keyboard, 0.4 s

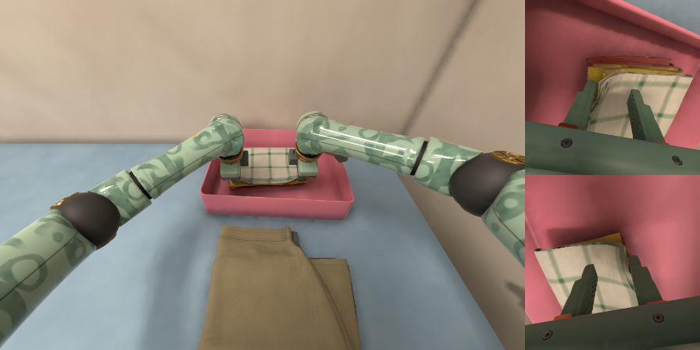R 117 463 479, 2 93 38, 1 37 -93, 39. L -84 469 478, -1 93 37, -1 -37 93, 39. Base. Head 0 45. Camera 546, 0 71 71, 100 0 0

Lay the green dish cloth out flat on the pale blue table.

R> r4 s9 k7 z25 L> r4 s9 k8 z25
